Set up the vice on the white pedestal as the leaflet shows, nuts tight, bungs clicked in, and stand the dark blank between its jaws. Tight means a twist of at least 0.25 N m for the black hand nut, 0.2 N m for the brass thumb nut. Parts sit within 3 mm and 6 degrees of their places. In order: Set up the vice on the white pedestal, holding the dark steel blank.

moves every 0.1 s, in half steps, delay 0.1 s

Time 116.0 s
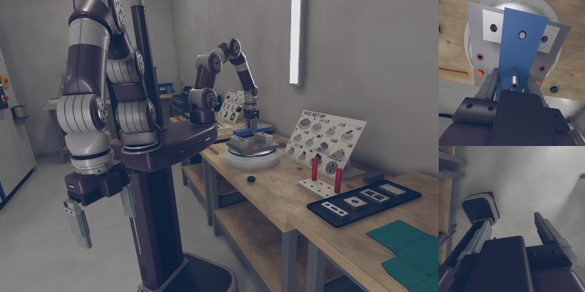C518 R442575357500600501449501414094e438467404 L544591598499600501538501407056e516479565

hold
hold
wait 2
L497494499
L497496497498500501500
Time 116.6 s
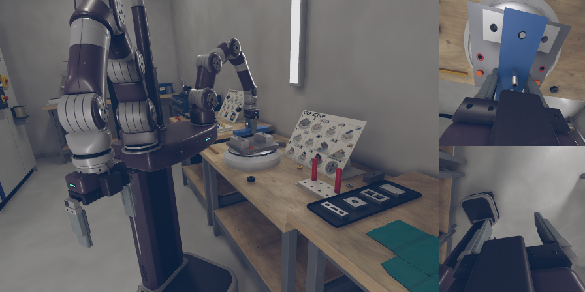C518 R442575357500600501449501414094e438467404 L544591598500600501538501408056e516479565

L498496496498502501500
L503498497
L503498501
L502496504
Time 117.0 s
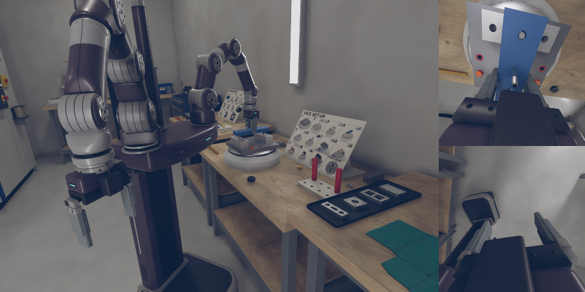C518 R442575357500600501449501414094e438467404 L544592598499600500538501407056e517480565

L497494503
L494492502
L494492500
L497494497
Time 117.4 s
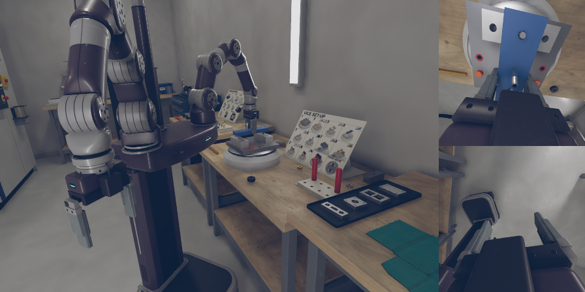C518 R442575357500600501449501414094e438467404 L543592598499600500538500407056e516480566

hold
L499496498
L500500500
L500502500
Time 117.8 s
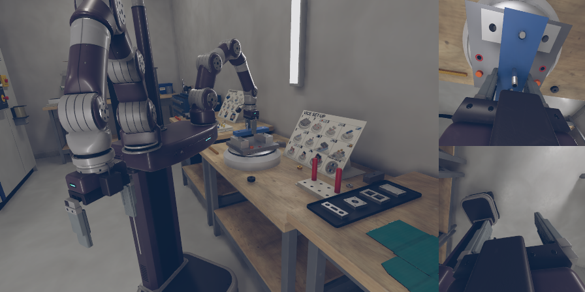C518 R442575357500600501449501414094e438467404 L543593598499600500537500407056e517480566

L497504499
L497504499
L497504499
L500504500
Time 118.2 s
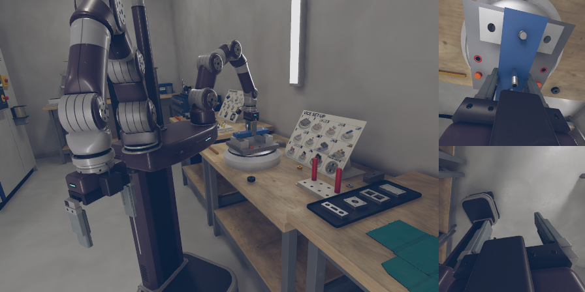C518 R442575357500600501449501414094e438467404 L543595598499600500537500407056e517481567

L499506498
L497506499
hold
hold
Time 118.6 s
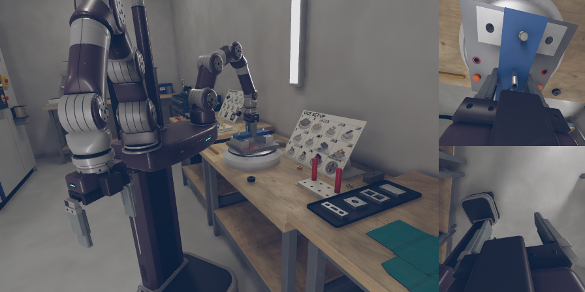C518 R442575357500600501449501414094e438467404 L544597598499600500537500407056e518483567

L497502499500500500510
hold
hold
L500498500
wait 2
